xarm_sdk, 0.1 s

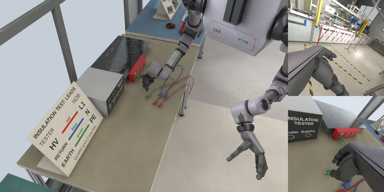R 103 -463 81, 14 9 -99, -49 -86 -15, 20, tips 15 29 124, 22 64 126, 5 64 125, -11 40 66, -27 38 59. L 361 309 330, 83 9 -55, 17 -98 9, 96, tips 15 12 123, 26 -105 124, 5 -106 125, -16 -106 122, -40 -102 103. Base. Camera 971 389 1158, -51 -52 -69, -71 71 0
right.set_servo_cartesian([102.6, -463.2, 80.8, -171.3, -4.2, -30.7])
right.set_gripper_position(177)
right.move_thumb(14.8, 29.3, 124.4)
right.move_index(22.0, 64.4, 125.5)
right.move_middle(5.0, 64.0, 125.1)
right.move_ring(-11.3, 39.9, 66.0)
right.move_little(-27.1, 37.9, 59.5)
left.set_servo_cartesian([361.4, 308.5, 330.3, 171.1, -56.3, 17.1])
left.set_gripper_position(850)
left.move_thumb(15.0, 12.0, 123.1)
left.move_index(25.9, -105.4, 124.4)
left.move_middle(5.0, -106.2, 125.3)
left.move_ring(-16.1, -106.4, 121.7)
left.move_little(-39.7, -102.0, 103.2)
base.move(0.0, 0.0, 0.0)

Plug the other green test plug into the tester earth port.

right.set_servo_cartesian([93.4, -451.9, 83.5, -179.7, -6.3, -25.4])
right.set_gripper_position(191)
right.move_thumb(14.8, 27.9, 124.4)
right.move_index(22.1, 65.1, 125.6)
right.move_middle(5.0, 64.8, 125.2)
right.move_ring(-11.4, 40.0, 66.3)
right.move_little(-27.2, 37.9, 59.8)
left.set_servo_cartesian([361.4, 308.9, 330.4, 171.1, -56.3, 17.1])
base.move(-0.1, -0.1, 0.0)
